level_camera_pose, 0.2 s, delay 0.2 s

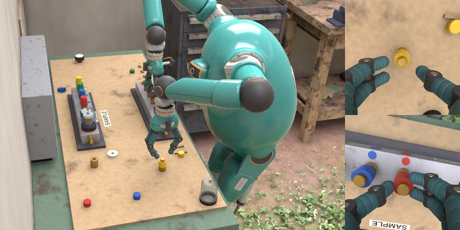R -35 866 1593, -1 100 0, 49 1 -87, 18, tips 0 -19 145, 12 16 146, -12 16 146. L 10 887 1231, 0 100 0, 95 0 33, 34, tips 0 26 146, 12 -26 147, -12 -25 146. Base. Camera 973, 2 52 85, 100 -5 0
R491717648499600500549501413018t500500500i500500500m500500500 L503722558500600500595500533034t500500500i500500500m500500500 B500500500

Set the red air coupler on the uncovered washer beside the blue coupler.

R491717648499600500457500410003t500513495i500489496m500490496 Lm500501500
